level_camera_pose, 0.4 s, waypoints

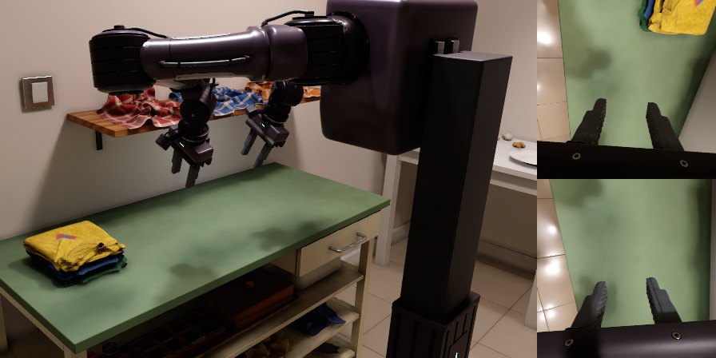R -27 427 1399, -40 90 19, -64 -42 64, 44. L -186 428 1227, -22 90 38, -68 -42 60, 46. Base. Camera 1492, 1 33 94, 100 -4 0
R493607600460590519436458564044 L453607557478590538432458560046 B500500500

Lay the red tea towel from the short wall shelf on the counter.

R485596615457586528438450561047 L443596570469586541435450557049
